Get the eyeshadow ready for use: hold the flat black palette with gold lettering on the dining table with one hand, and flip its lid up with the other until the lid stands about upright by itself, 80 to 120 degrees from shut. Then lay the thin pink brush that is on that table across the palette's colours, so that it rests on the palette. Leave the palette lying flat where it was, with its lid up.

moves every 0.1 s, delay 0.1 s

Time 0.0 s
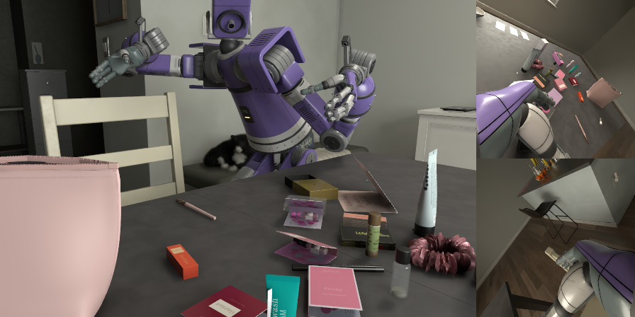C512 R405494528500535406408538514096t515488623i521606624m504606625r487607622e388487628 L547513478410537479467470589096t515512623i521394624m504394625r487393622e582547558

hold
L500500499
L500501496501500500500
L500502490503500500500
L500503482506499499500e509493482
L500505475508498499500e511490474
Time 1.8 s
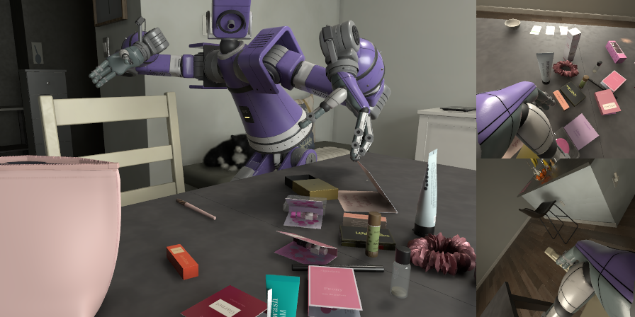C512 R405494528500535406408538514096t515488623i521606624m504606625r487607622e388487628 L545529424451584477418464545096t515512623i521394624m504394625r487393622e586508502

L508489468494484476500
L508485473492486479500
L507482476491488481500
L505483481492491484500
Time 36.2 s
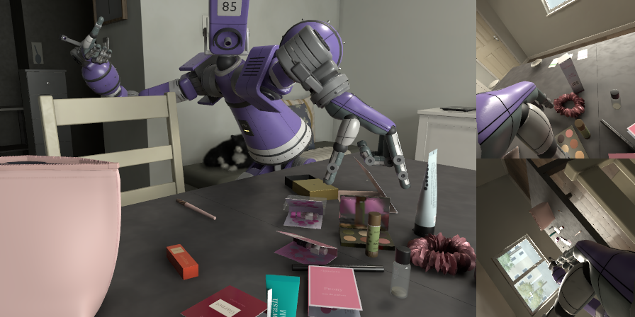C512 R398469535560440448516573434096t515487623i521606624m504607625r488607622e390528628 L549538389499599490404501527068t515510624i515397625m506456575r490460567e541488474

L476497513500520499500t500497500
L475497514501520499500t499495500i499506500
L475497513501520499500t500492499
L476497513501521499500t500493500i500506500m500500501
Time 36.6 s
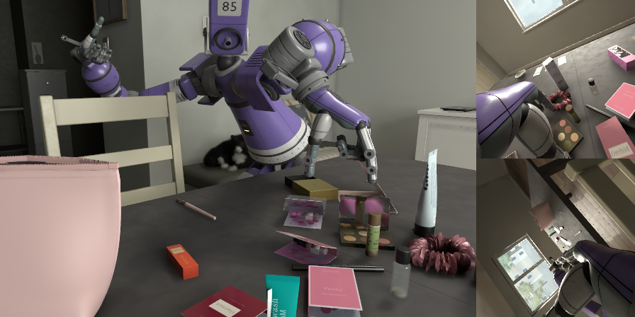C512 R398469535560440448516573434096t515487623i521606624m504607625r488607622e390528628 L538536395498600490417503555054t515501625i515406626m506456574r490460566e556485480

L477498513501520500500t500494497i500509492
L477498513501520500500t500495494i501511487
L477498513501520499500t500491486i501510484
L476498513500520499500t500490485i500504491
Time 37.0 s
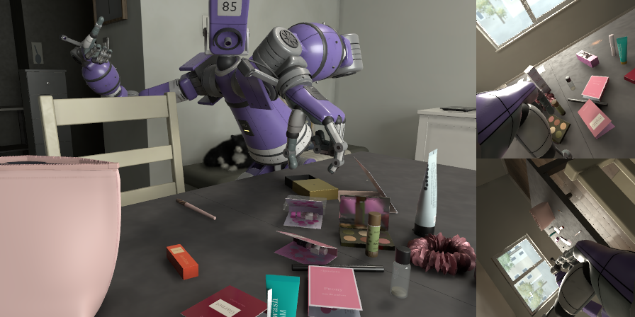C512 R398469535560440448516573434096t515487623i521606624m504607625r488607622e390528628 L529536400496600492434504575040t515493620i515418616m506456575r490460566e562487482

L476498513500520499500t500492490i500504495
L477499513501520499500t500495495i500504498
L477500513501519499500t501497498
L476501513501520500500t501497498i501504499
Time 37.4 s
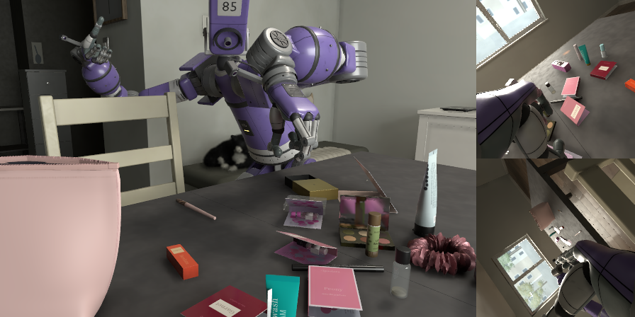C512 R398469535560440448516573434096t515487623i521606624m504607625r488607622e390528628 L520535406496600494458504591028t516483607i516424608m506456575r490460566e566491483

L477503512501520500500t501495499i501505500
L477504512501520499500i501505500
L476504513500520499500i500505500
L476505514500520499500t500498500i500504500
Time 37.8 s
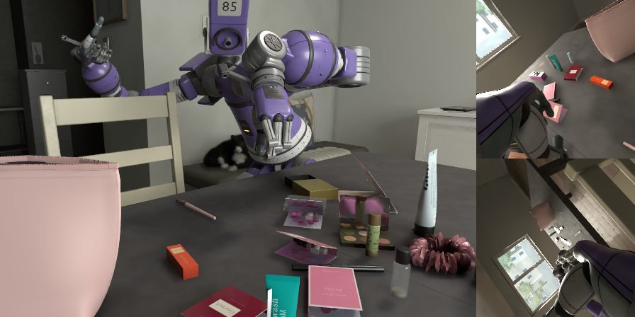C512 R398469535560440448516574434096t515487623i521606624m504607625r488607622e390528628 L510536411496600495485504599020t517478606i517429608m506456575r490460566e568494484

L476506513501520499500
L476507512501520499500t500497500
L476507513501520499500t500497500
L476508513500520500500t500499500i500503499m500500499
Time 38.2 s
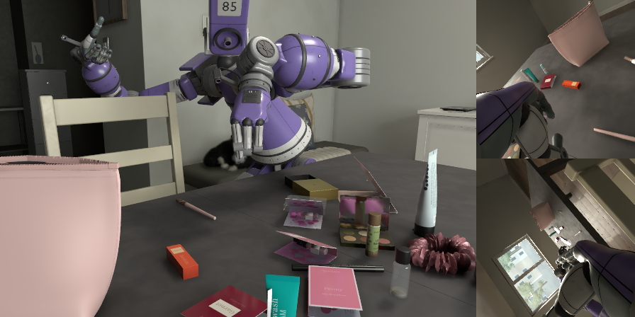C512 R398469535560440448516574434096t515487623i521606624m504607625r488607622e390528628 L500539416497600497514503599016t517475606i517432608m506456575r490460566e568494484

L477508513500520500500i500501500
L477509513501519499500t500499500i500502500
L476509513501520499500t501499500i500499500
L476508512500520499500m500500501
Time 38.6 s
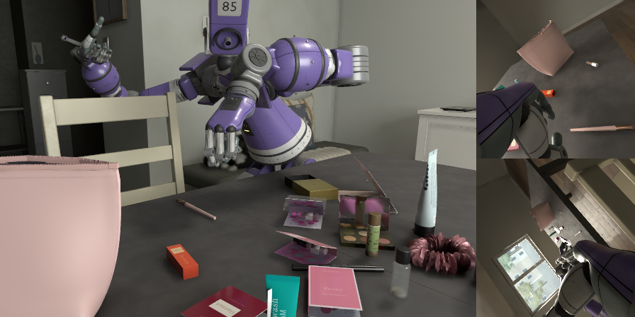C512 R398469535560440448516574434096t515487623i521606624m504607625r488607622e390528628 L489542423498600499545502589014t517474606i517434608m506457574r490460566e566492483

L476509513500520500500
L476508513501519500500
L478508512501518500500
L480507510500517500500
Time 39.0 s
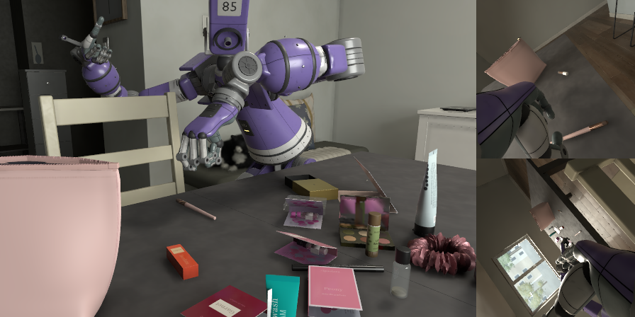C512 R398469535560440448516574434096t515487623i521606624m504607625r488607622e390528628 L479546428499600499568501573014t518474606i517433607m506457575r490460566e562488482

L485505508500513500500
L491503505501508499500
L496502503
L499501501500501500500
